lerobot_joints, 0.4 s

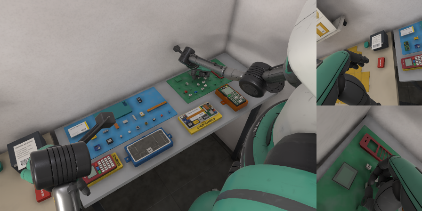R joints 29 22 -1 54 -16 -91 104, 454 -508 9, 0 0 -100, -40 -92 0, 0, tips 18 37 105, 19 56 106, 6 44 72, -10 40 64, -21 39 57. L joints 19 52 0 134 49 -99 34, 415 274 340, 0 0 -100, -100 0 0, 96, tips 15 12 123, 21 -106 124, 4 -106 125, -12 -107 122, -28 -104 102. Torso joints 342. Base. Camera 116 328 812, 39 -53 -75, -83 -56 -3
{"right_j1.pos": 28.9, "right_j2.pos": 21.8, "right_j3.pos": -0.9, "right_j4.pos": 54.1, "right_j5.pos": -16.3, "right_j6.pos": -91.2, "right_j7.pos": 103.7, "right_grip.pos": 0, "right_thumb_x.pos": 18.1, "right_thumb_y.pos": 36.5, "right_thumb_z.pos": 104.7, "right_index_x.pos": 19.0, "right_index_y.pos": 55.8, "right_index_z.pos": 106.2, "right_middle_x.pos": 6.4, "right_middle_y.pos": 43.8, "right_middle_z.pos": 71.7, "right_ring_x.pos": -9.7, "right_ring_y.pos": 40.1, "right_ring_z.pos": 63.7, "right_little_x.pos": -21.3, "right_little_y.pos": 39.2, "right_little_z.pos": 57.3, "left_j1.pos": 19.2, "left_j2.pos": 52.3, "left_j3.pos": -0.1, "left_j4.pos": 134.0, "left_j5.pos": 48.7, "left_j6.pos": -98.7, "left_j7.pos": 33.8, "left_grip.pos": 100, "left_thumb_x.pos": 15.1, "left_thumb_y.pos": 12.0, "left_thumb_z.pos": 123.1, "left_index_x.pos": 21.1, "left_index_y.pos": -105.7, "left_index_z.pos": 124.2, "left_middle_x.pos": 4.0, "left_middle_y.pos": -106.2, "left_middle_z.pos": 125.3, "left_ring_x.pos": -12.5, "left_ring_y.pos": -106.9, "left_ring_z.pos": 121.5, "left_little_x.pos": -28.1, "left_little_y.pos": -104.4, "left_little_z.pos": 102.2, "t1.pos": 342.4, "forward.pos": 0.0, "left.pos": 0.0, "turn_left.pos": 0.0}

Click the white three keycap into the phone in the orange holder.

{"right_j1.pos": 28.6, "right_j2.pos": 21.9, "right_j3.pos": -0.7, "right_j4.pos": 55.3, "right_j5.pos": -16.2, "right_j6.pos": -92.0, "right_j7.pos": 103.3, "right_grip.pos": 0, "right_thumb_x.pos": 17.9, "right_thumb_y.pos": 39.4, "right_thumb_z.pos": 106.4, "right_index_x.pos": 19.1, "right_index_y.pos": 52.1, "right_index_z.pos": 107.9, "right_middle_x.pos": 6.4, "right_middle_y.pos": 43.8, "right_middle_z.pos": 74.1, "right_ring_x.pos": -9.7, "right_ring_y.pos": 40.1, "right_ring_z.pos": 66.1, "right_little_x.pos": -20.9, "right_little_y.pos": 39.1, "right_little_z.pos": 59.7, "left_j1.pos": 19.1, "left_j2.pos": 52.3, "left_j3.pos": 0.0, "left_j4.pos": 134.0, "left_j5.pos": 48.7, "left_j6.pos": -98.7, "left_j7.pos": 33.8, "left_grip.pos": 100, "left_thumb_x.pos": 15.1, "left_thumb_y.pos": 12.0, "left_thumb_z.pos": 123.1, "left_index_x.pos": 21.1, "left_index_y.pos": -105.7, "left_index_z.pos": 124.2, "left_middle_x.pos": 4.0, "left_middle_y.pos": -106.2, "left_middle_z.pos": 125.3, "left_ring_x.pos": -12.5, "left_ring_y.pos": -106.9, "left_ring_z.pos": 121.5, "left_little_x.pos": -28.1, "left_little_y.pos": -104.4, "left_little_z.pos": 102.2, "t1.pos": 342.4, "forward.pos": 0.0, "left.pos": 0.0, "turn_left.pos": 0.0}
